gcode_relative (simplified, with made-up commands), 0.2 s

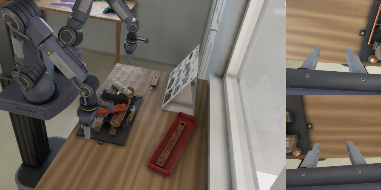R 378 -313 160, 0 1 -100, 6 -100 -1, 56. L 379 344 160, 0 0 -100, 0 -100 0, 56. Base. Camera 686 -1027 910, -12 80 -58, 97 21 9

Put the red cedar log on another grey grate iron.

T1 G91 G1 X-0.5 Y-15.4 Z-0.4 A-0.1 B0.4 C-2.4 S56.2
